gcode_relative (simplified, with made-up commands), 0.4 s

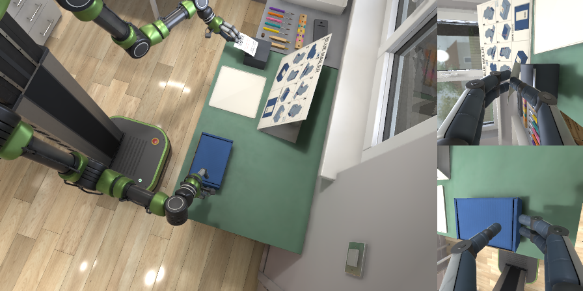R 582 -123 894, 27 32 -91, 12 -95 -30, 30, tips 0 -24 146, 12 23 147, -12 23 147. L 520 559 902, 95 -29 -15, -13 11 -99, 0, tips 0 6 144, 12 -6 147, -12 -6 146. Base. Camera 646 -285 1995, -5 28 -96, 96 29 3

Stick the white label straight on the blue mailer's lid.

T1 G91 G1 X-0.2 Y-0.4 Z0.1 A0.0 B0.0 C0.0 S29.7
T2 G91 G1 X-34.7 Y-73.5 Z0.8
